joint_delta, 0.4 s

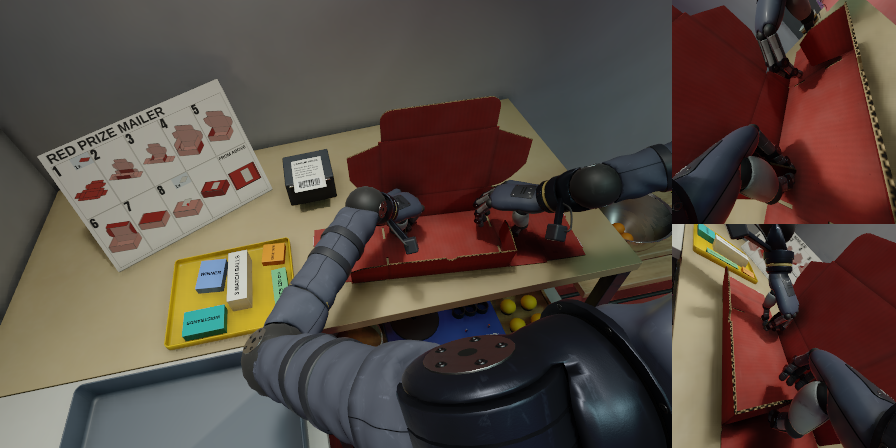R joints 66 45 -101 114 19 -42 59, 485 -77 49, 17 6 -98, 76 63 17, 43, tips 14 17 124, 21 75 125, 4 75 125, -13 76 121, -28 77 110. L joints 41 33 -57 87 59 -48 -32, 570 93 18, 23 3 -97, -38 92 -7, 0, tips 14 -35 123, 20 -48 125, 4 -48 124, -13 -47 121, -26 -48 109. Torso joints 730. Base. Camera 7 307 739, 66 -8 -75, -26 -96 -13

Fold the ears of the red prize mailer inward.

R568407439456600539403497t501503500i500500500m500499500r500500500l500500500 L499490495470515507476500t502490497i500507497m500501500r501502500l498499500 T499 B500500500
